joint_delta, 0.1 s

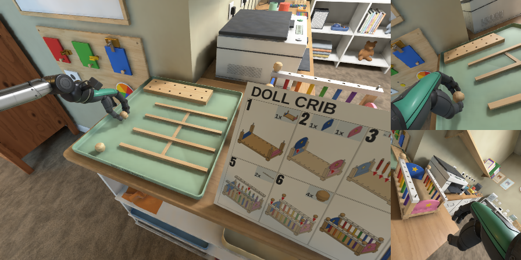R joints 95 83 -77 69 124 -55 -48, 575 -541 197, 26 12 -96, 88 37 29, 34, tips 15 22 124, 24 71 125, 6 71 125, -10 40 66, -21 39 60. L joints 88 70 -90 78 101 -38 4, 616 397 33, 1 -26 -96, -100 4 -2, 23, tips 15 -28 124, 24 -66 125, 6 -66 125, -10 -41 58, -22 -41 52. Torso joints 189. Base. Head 11 34. Camera 171 18 456, 68 16 -71, 19 -98 -4

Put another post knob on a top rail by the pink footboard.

R501500500500500500500499t500500500i500500500r500499500l500500500 L569497426558323492634485t501492498i500505499m500502499r500499500l500499499
